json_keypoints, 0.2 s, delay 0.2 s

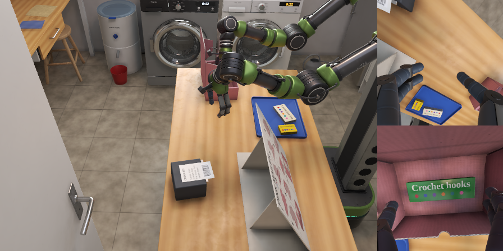R 693 -41 66, 12 2 -99, 12 -99 0, 126, tips 0 -84 140, 12 83 141, -12 83 141. L 726 337 185, -1 0 -100, 50 -87 0, 60, tips 0 39 145, 12 -37 146, -12 -38 146. Base. Camera 794 1318 1025, 3 -72 -69, -100 -4 0
{"right": {"points": [678.3, -43.1, 184.6, 684.5, 31.7, 65.9, 701.8, -113.3, 65.2], "thumb": [0.0, -83.8, 139.8], "index": [11.5, 83.4, 140.7], "middle": [-11.5, 82.9, 141.0]}, "left": {"points": [726.4, 337.8, 305.1, 745.6, 302.7, 185.2, 705.9, 371.9, 185.1], "thumb": [0.0, 39.1, 145.3], "index": [11.5, -37.4, 146.4], "middle": [-11.5, -38.2, 146.3]}, "base": [0.0, 0.0, 0.000]}

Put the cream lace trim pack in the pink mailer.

{"right": {"points": [616.7, 30.6, 233.8, 617.4, 104.2, 114.1, 643.9, -39.4, 115.1], "thumb": [0.0, -76.1, 144.2], "index": [11.5, 75.6, 145.5], "middle": [-11.5, 74.2, 145.9]}, "left": {"points": [725.9, 337.9, 305.3, 745.2, 302.8, 185.4, 705.5, 372.1, 185.3], "thumb": [0.0, 39.4, 146.0], "index": [11.5, -37.6, 146.4], "middle": [-11.5, -38.3, 146.2]}}
